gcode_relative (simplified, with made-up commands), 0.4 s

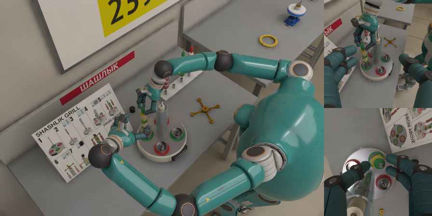R 560 173 280, 23 31 -92, 88 -48 6, 26, tips 0 -22 146, 12 21 147, -12 21 147. L 472 346 451, 9 -88 -47, -100 -10 0, 73, tips 0 45 146, 12 -44 147, -12 -44 147. Base. Camera 91 804 1334, 31 -51 -80, -86 -51 0

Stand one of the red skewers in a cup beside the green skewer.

T1 G91 G1 X-13.6 Y-31.3 Z53.2 A0.7 B-0.3 C-3.0 S39.7
T1 M100 (thumb) 0.0 -7.2 0.1
T1 M100 (index) 0.0 6.8 0.1
T1 M100 (middle) 0.0 6.8 0.1
T2 G91 G1 X0.0 Y0.0 Z0.0 A0.0 B0.0 C0.0 S73.1
